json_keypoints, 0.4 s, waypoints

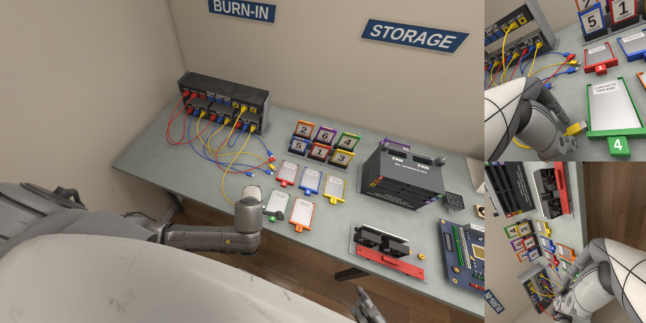R 230 -225 199, 62 71 32, 49 -4 -87, 9, tips 16 33 135, 16 68 135, 7 47 80, -11 44 71. L 421 88 20, 5 -12 -99, -91 -40 0, 11, tips 15 -31 134, 16 -69 135, 7 -47 80, -11 -43 71. Base. Head 22 55. Camera 118 26 746, 53 22 -82, 38 -93 0
{"right": {"points": [154.6, -310.3, 161.2, 222.6, -224.0, 211.6, 236.5, -225.1, 186.6], "thumb": [15.6, 32.6, 134.5], "index": [16.4, 68.2, 135.3], "middle": [7.2, 46.7, 80.1], "ring": [-10.7, 43.8, 70.9]}, "left": {"points": [414.5, 102.9, 139.1, 406.8, 81.7, 20.2, 434.9, 94.2, 20.2], "thumb": [15.4, -31.1, 134.1], "index": [16.2, -69.5, 135.4], "middle": [6.7, -46.8, 80.1], "ring": [-11.0, -43.1, 71.3]}, "base": [0.0, 0.0, 0.000], "head": [0.385, 0.959]}

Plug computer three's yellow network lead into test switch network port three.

{"right": {"points": [154.4, -310.2, 161.3, 222.3, -223.8, 211.6, 236.2, -225.0, 186.7], "thumb": [15.4, 32.4, 133.9], "index": [16.4, 68.0, 135.3], "middle": [7.1, 46.8, 80.2], "ring": [-10.7, 43.9, 70.6]}, "left": {"points": [414.9, 102.6, 129.5, 407.5, 81.4, 10.7, 435.1, 93.6, 10.6], "thumb": [15.5, -31.1, 134.1], "index": [16.7, -68.8, 135.3], "middle": [6.5, -46.9, 80.3], "ring": [-11.0, -43.7, 70.8]}, "base": [0.1, -0.1, 0.000]}
